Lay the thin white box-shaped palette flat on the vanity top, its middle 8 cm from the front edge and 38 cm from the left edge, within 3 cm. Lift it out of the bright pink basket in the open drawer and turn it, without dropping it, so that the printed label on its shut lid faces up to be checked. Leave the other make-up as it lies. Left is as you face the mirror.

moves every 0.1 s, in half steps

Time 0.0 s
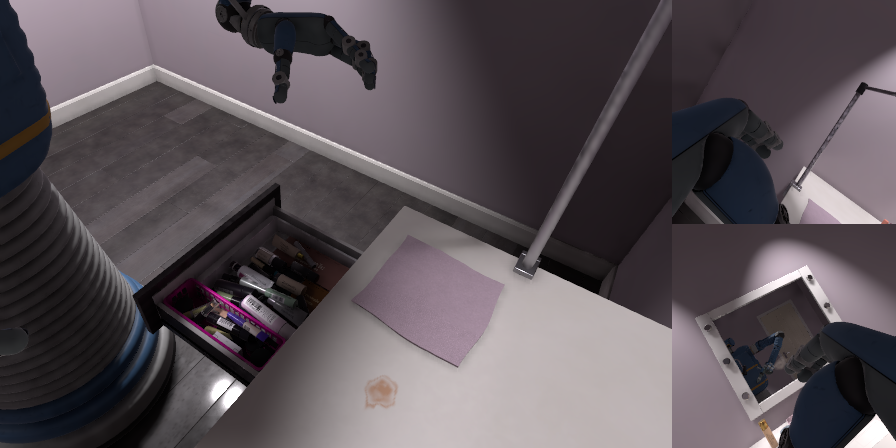C545 R423599289597525505515460410154t526483696i537667699m507668700r478668694e303533251 L498609459529535411405525479154t526517696i537333699m507332700r478331694e452496528

R498498500 L498496500
Li499500500m500503500
Li496500500m500531498r500517502
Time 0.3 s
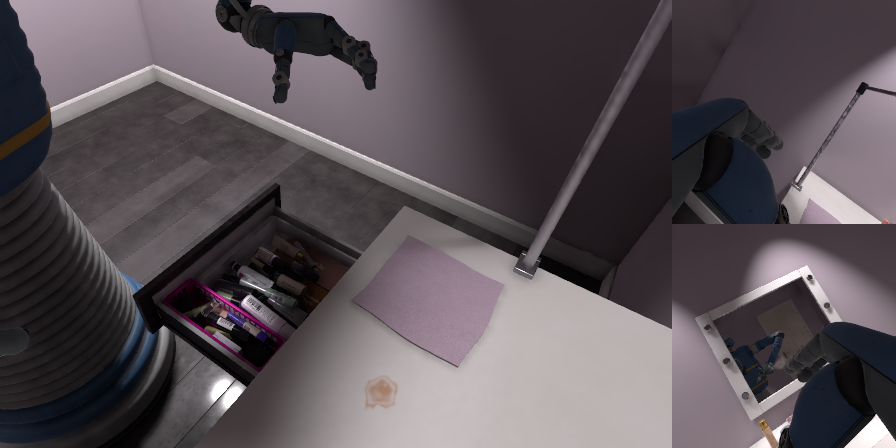C545 R423599289597525505515460410154t526483696i537667699m507668700r478668694e303533251 L498609459529535411405525479154t526517696i537333698m507334700r478332694e452496528

R496496499 Li493500499m501570477r500566490
L496496499i491500499m503587440r502594454
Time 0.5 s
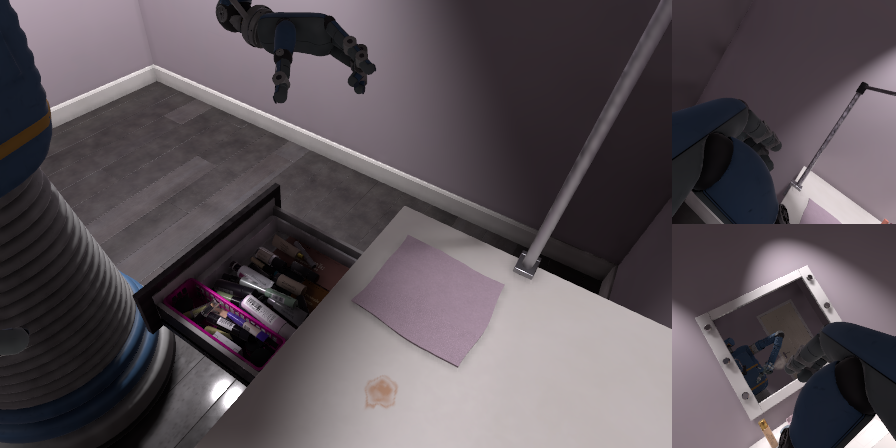C545 R423599289597525505515460410154t526483696i537667699m507668700r478668694e303533251 L498609459529535411405524479132t526517696i532334698m507385688r478375692e452496528

Lm503564432r504581417
Lm503528450r504539425
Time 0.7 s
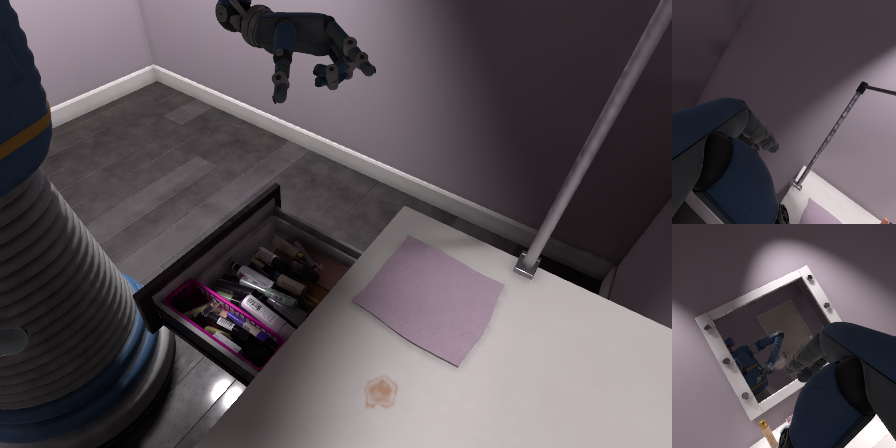C545 R423599289597525505515460410154t526483696i537667699m507668700r478668694e303533251 L498609459529535411405524479112t526518696i527333697m510427637r481434631e452496528

hold
Lm500502490r500500488
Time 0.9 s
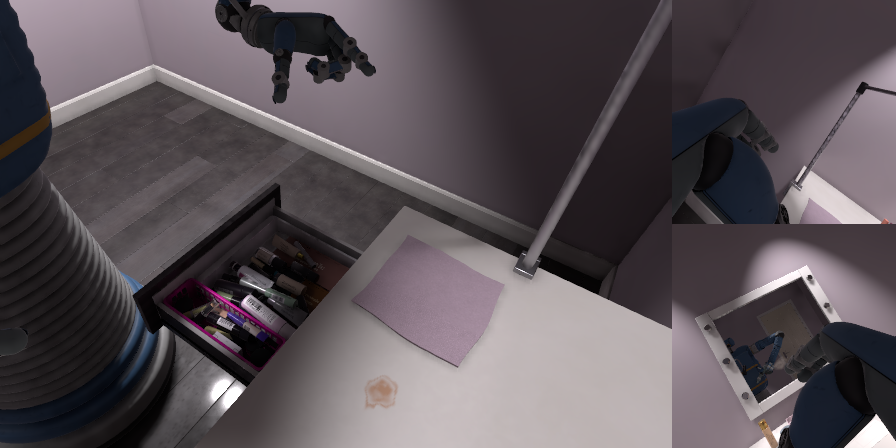C545 R423599289597525505515460410154t526483696i537667699m507668700r478668694e303533251 L498609459529535411405524479110t526518696i527333697m511430626r482436608e452496528

Lm500500493r500500497
L495498497502500498500t500495501i500512502
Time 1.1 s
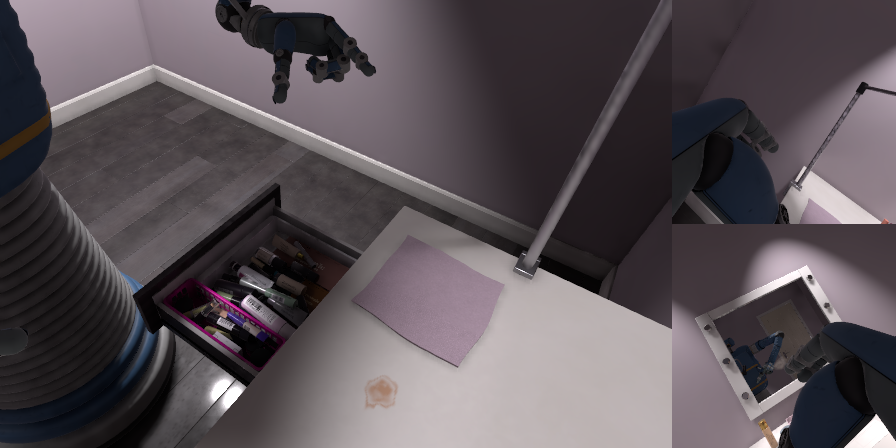C545 R423599289597525505515460410154t526483696i537667699m507668700r478668694e303533251 L498609459529535411405525479110t526518696i527333697m510431622r482436607e452496528

L489502482508502497500t500488502i500519502
L480510461515502494500t500488502i500517502
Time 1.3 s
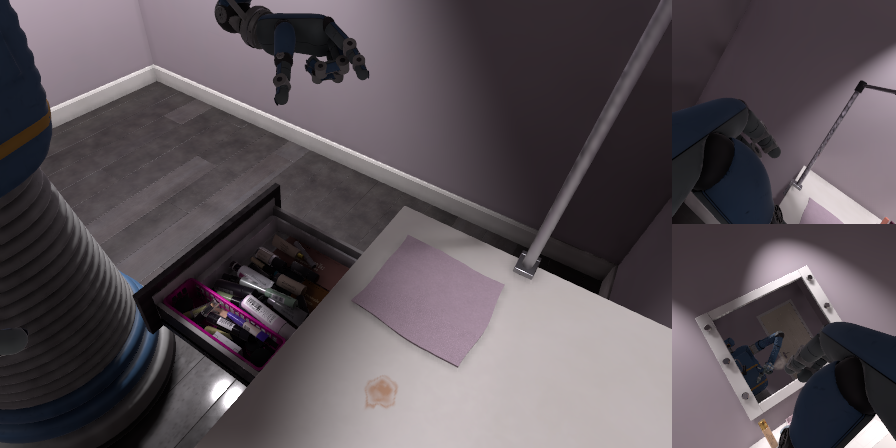C545 R423599289597525505515460410154t526483696i537667699m507668700r478668694e303533251 L498610458529536411406526480095t527510698i527349700m511430620r482436607e453496528

L469520434525504492500t500487501i500513500
L462528413533504491500t500492500i500512500
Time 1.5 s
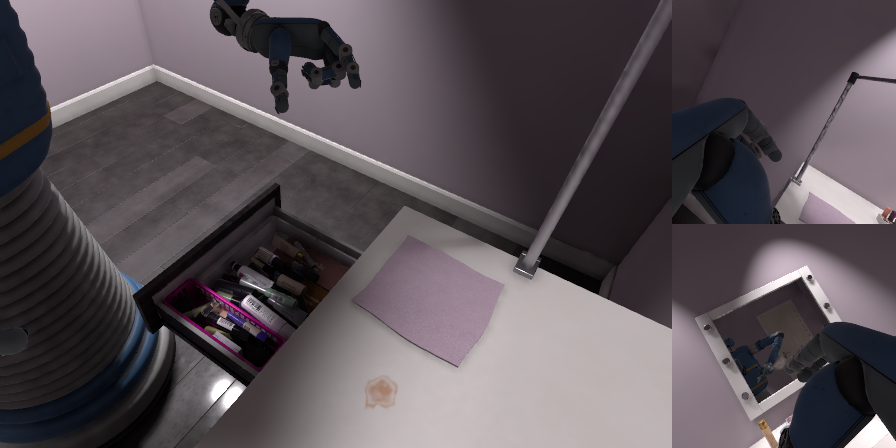C545 R423599289597525505515460410154t526483696i537667699m507668700r478668694e303533251 L495612452529542414406530483084t526502699i527355700m511430620r482436607e454497525

L456534400539506492500t500493499i500511500
L452538392543508491500t500492499i499512500
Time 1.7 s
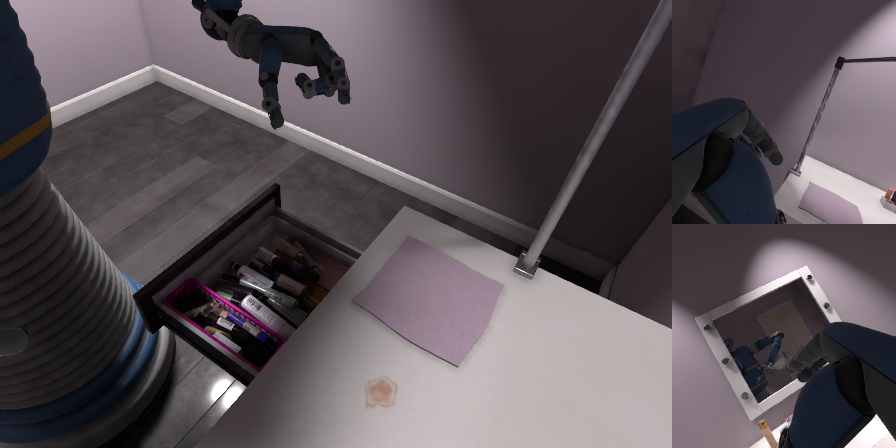C545 R423599289597525505515460410154t526483696i537667699m507668700r478668694e303533251 L492616444530551419407534487076t526498698i527363700m511430620r482436607e457497520

L452540388543508493500t500490500i499512500
L451542386544510495500t500488500i500512500
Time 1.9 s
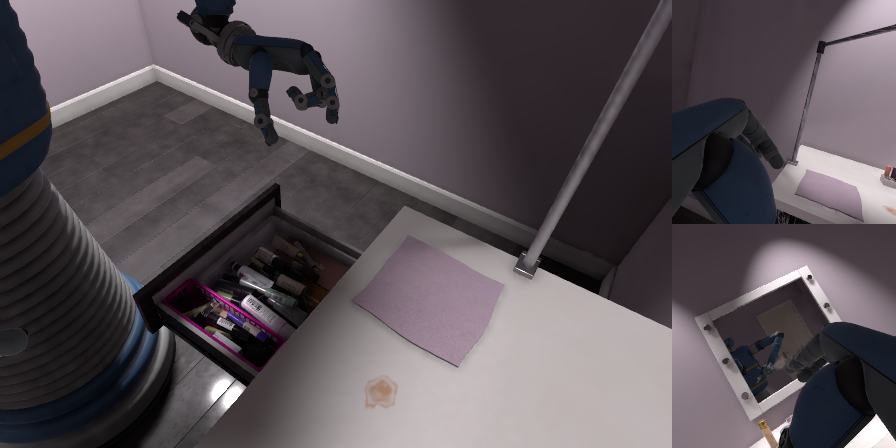C545 R423599289597525505515460410154t526483696i537667699m507668700r478668694e303533251 L488620434530560426408538494065t527492698i526371700m511430620r482436607e460497511

L453544386542510497500t500488500i500505500
L455546386542512499500t500489500i500504500e522488347
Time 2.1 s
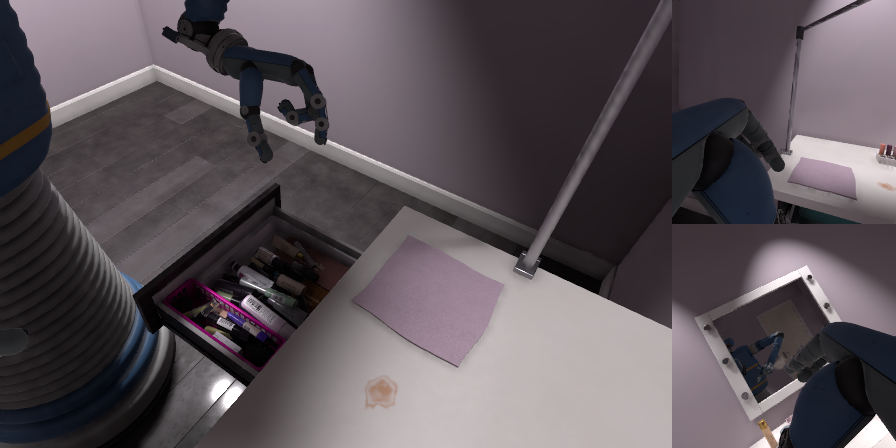C545 R423599289597525505515460410154t526483696i537667699m507668700r478668694e303533251 L485625425529569434408539501056t527484698i526374700m511430620r482436607e462498500

L456546388543512501500t500489500
L458548387543512503500t500499500i500504500
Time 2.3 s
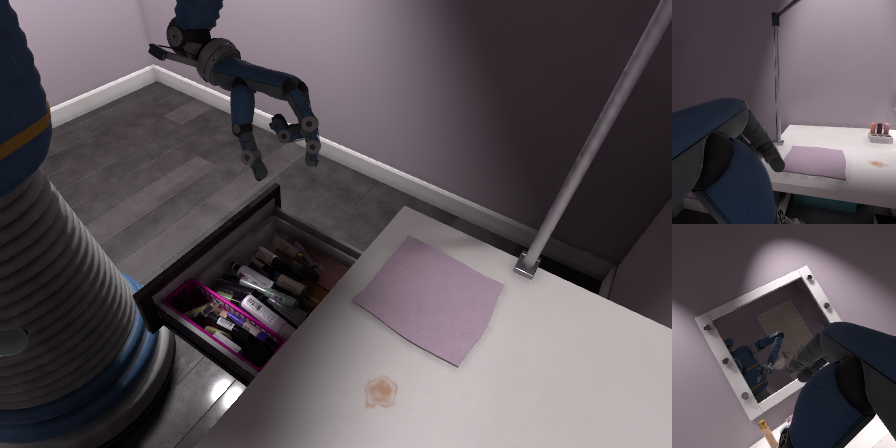C545 R423599289597525505515460410154t526483696i537667699m507668700r478668694e303533251 L481630416527577442408538508049t527478698i526376700m511430620r482436607e464497487

L458548387541512506500t500492500i501512499m500500496r500499497
L460552387541514506500t500496500i500501500m500499500r500499500
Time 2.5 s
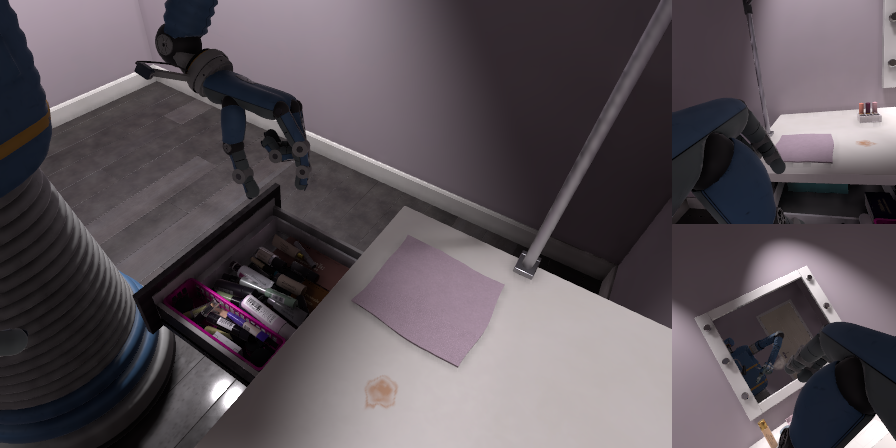C545 R423599289597525505515460410154t526483696i537667699m507668700r478668694e303533251 L479634409524582449408536514048t527478698i527379700m511430619r482435606e464496473

L462552389540516508500i500498500m500500501r500500501
L464554390540516510500
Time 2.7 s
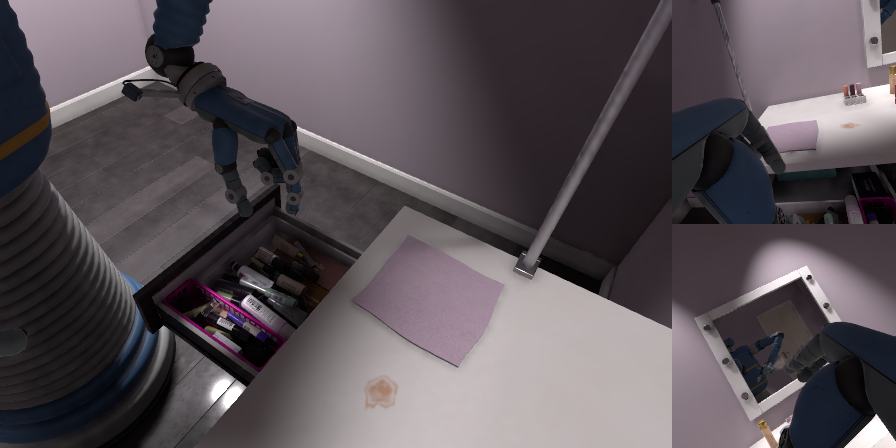C545 R423599289597525505515460410154t526483696i537667699m507668700r478668694e303533251 L475641397519590460408531524044t527474698i527378700m511430619r482435607e462494460

L465556392540518510500
L465558392538518512500
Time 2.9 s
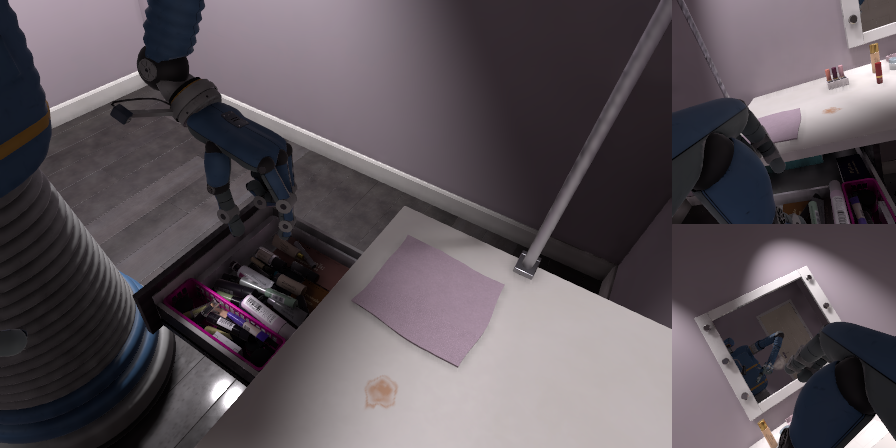C545 R423599289597525505515460410154t526483696i537667699m507668700r478668694e303533251 L471647389514594470408524532044t527474698i527377700m511430620r482435607e458492447

L467562394538520512500
L469562398537522514500
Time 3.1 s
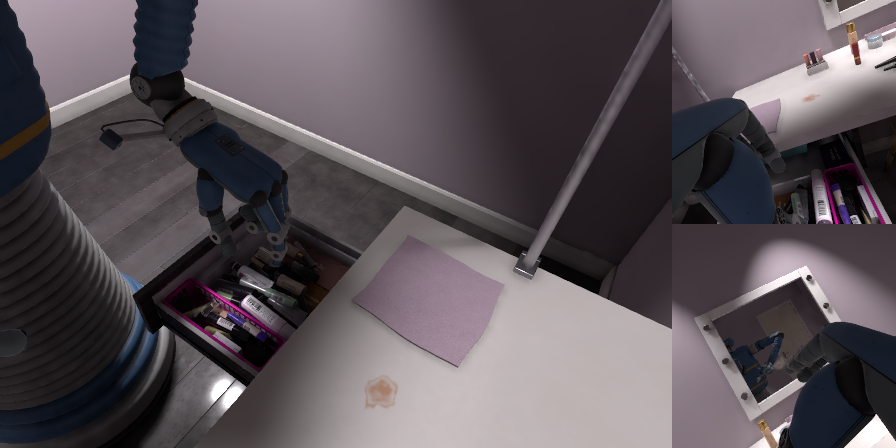C545 R423599289597525505515460410154t526483696i537667699m507668700r478668694e303533251 L468653380509598481409516539044t527474698i527377700m511430620r482435607e453491435

L473560405534522513500
L474556415530522513500
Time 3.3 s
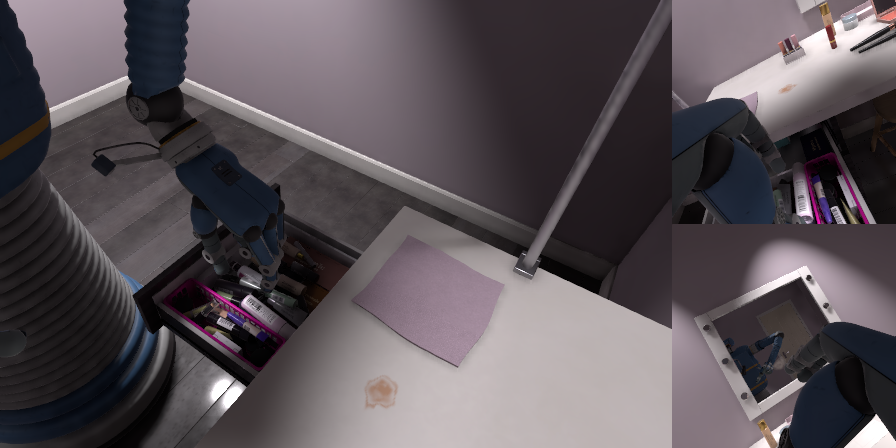C545 R423599288597525505515460410154t526483696i537667699m507668700r478668694e303533251 L466659372503600491412507546044t527474698i527377700m511430620r482435607e447491424

L478548429524520510500
L483540444518518509500
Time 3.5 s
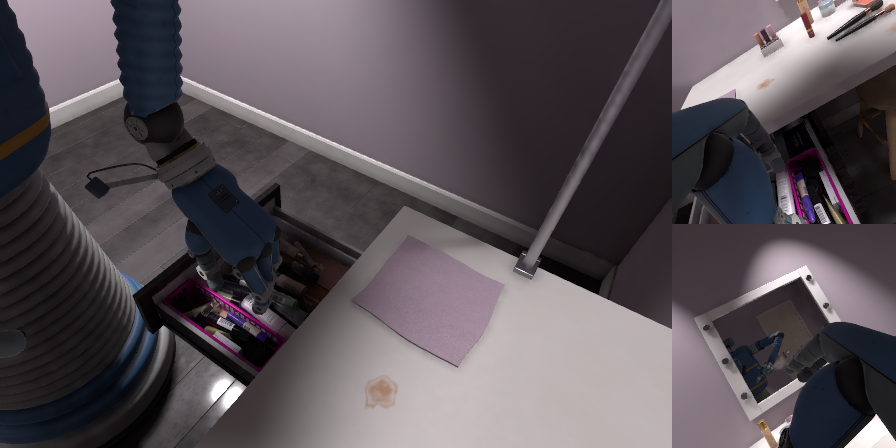C545 R423599288597525505515460410154t526483696i537667699m507668700r478668694e303533251 L463664366498600498414499552044t527474698i527377700m511430620r482435607e442492415

L490528461511514506500
L494518477507508503500
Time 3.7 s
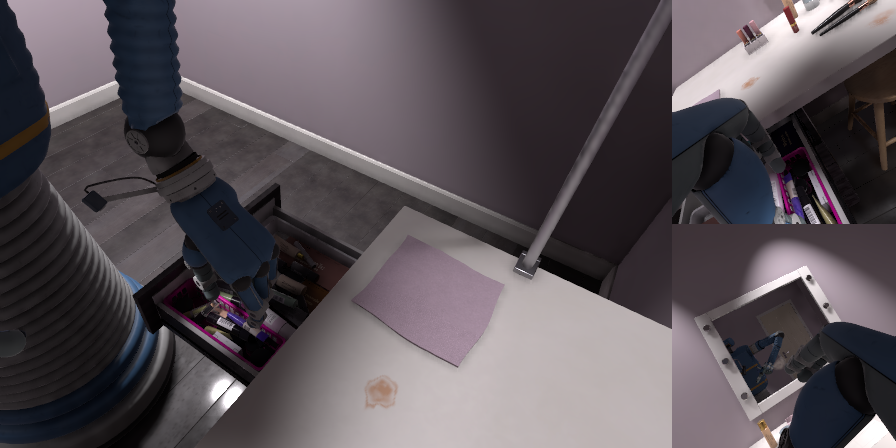C545 R423599288597525505515460410154t526483696i537667699m507668700r478668694e303533251 L462666363495600502417495555044t527474698i527377700m511430620r482435607e438493410

L498508490502504500500
L498500498
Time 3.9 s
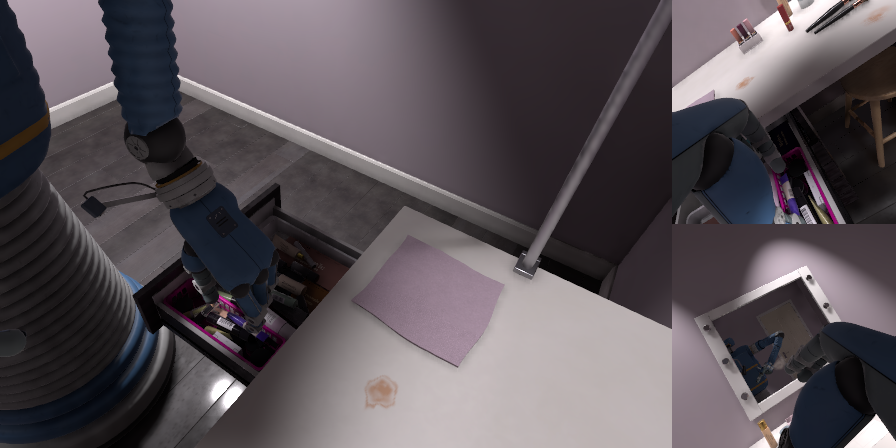C545 R423599289597525505515460410154t526483696i537667699m507668700r478668694e303533251 L462667362495600503417494556044t527474698i527377700m511430620r482435607e437494408

hold
L500496502
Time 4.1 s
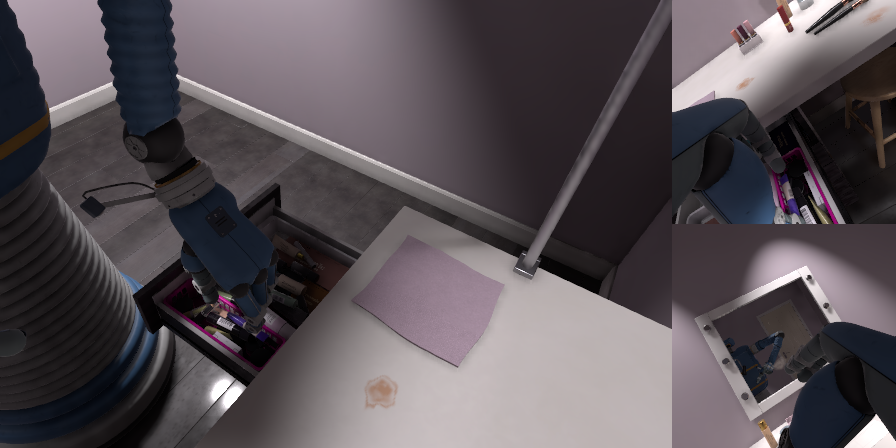C545 R423599289597525505515460410154t526483696i537667699m507668700r478668694e303533251 L462667362496600503417495556044t527474698i527377700m511430620r482435607e437494408

hold
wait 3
L501496506
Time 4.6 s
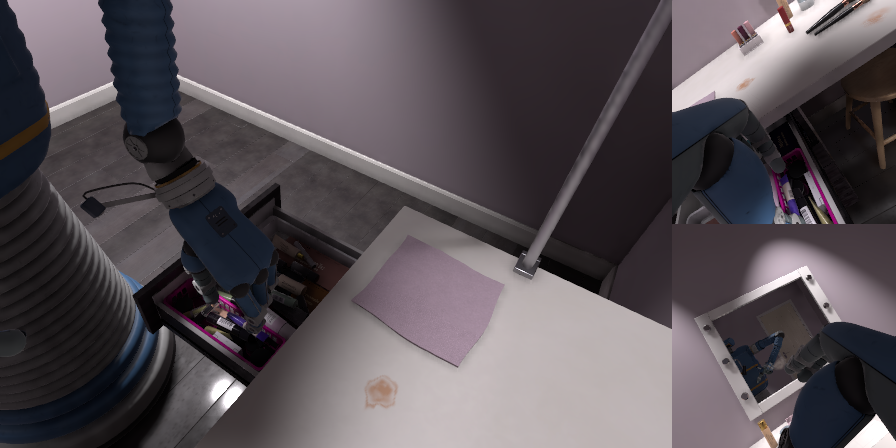C545 R423599288597525505515460410154t526483696i537667699m507668700r478668694e303533251 L462667362496600503417495556044t527474698i527377700m511430620r482435607e437494408

hold
L501496506
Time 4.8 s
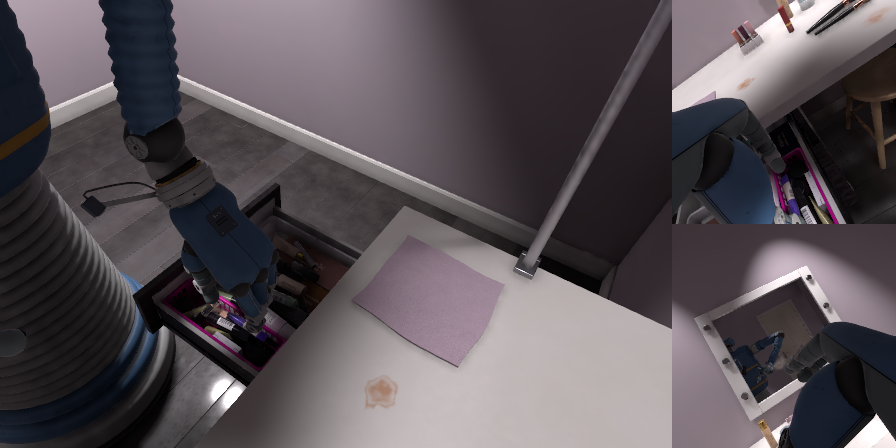C545 R423599288597525505515460410154t526483696i537667699m507668700r478668694e303533251 L462667362496600503417495556044t527474698i527377700m511430620r482435607e437494408

hold
hold
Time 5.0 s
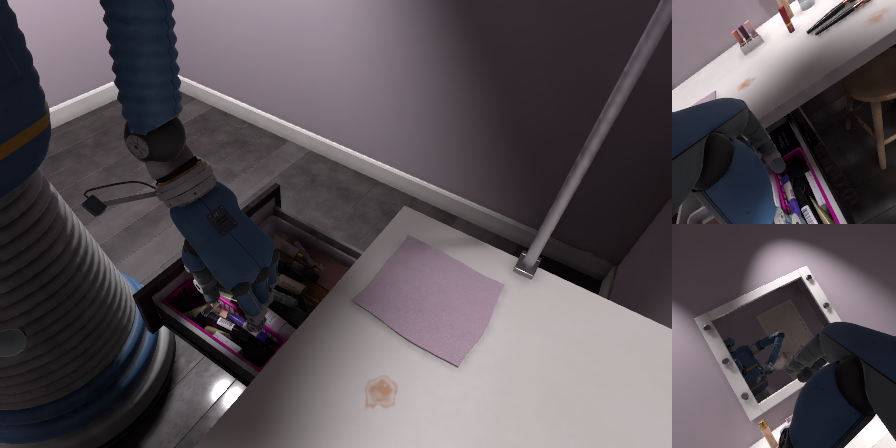C545 R423599289597525505515460410154t526483696i537667699m507668700r478668694e303533251 L462667362496600503417495556044t527474698i527377700m511430620r482435607e437494409

L498510488503500504500
L494522473505500507500
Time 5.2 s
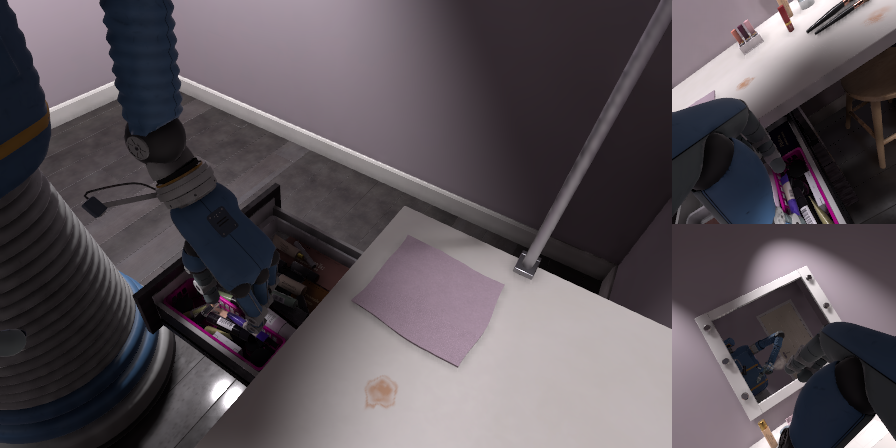C545 R423599289597525505515460410154t526483696i537667699m507668700r478668694e303533251 L462668361495600503417494556044t527474698i527377700m511430620r482435607e437494408

L492530463
L491528467
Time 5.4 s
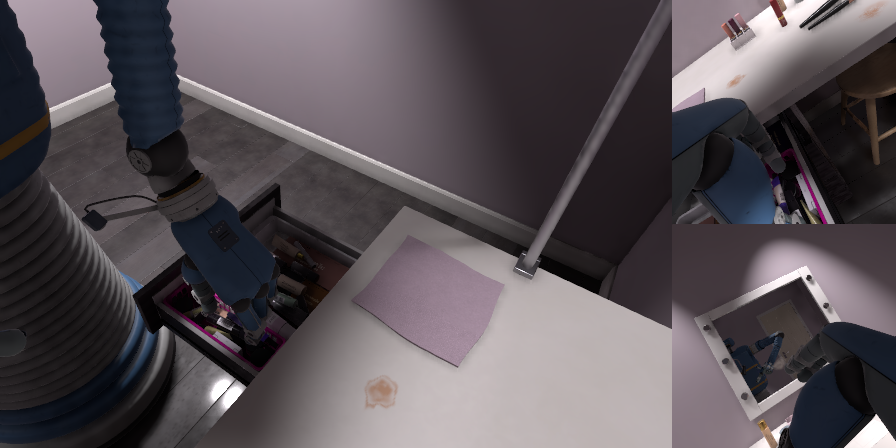C545 R423599289597525505515460410154t526483696i537667699m507668700r478668694e303533251 L461670359493600505418491556044t527474698i527377700m511430620r482435607e435496405

L493528481
L495530493
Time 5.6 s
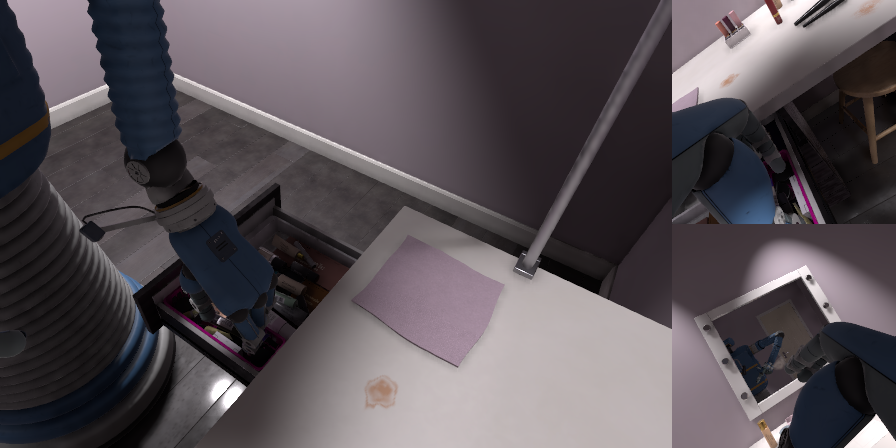C545 R423599288597525505515460410154t526483696i537667699m507668700r478668694e303533251 L461674356492600506418490556044t527474698i527377700m511430620r482435607e433499403

L498530500
L499528504
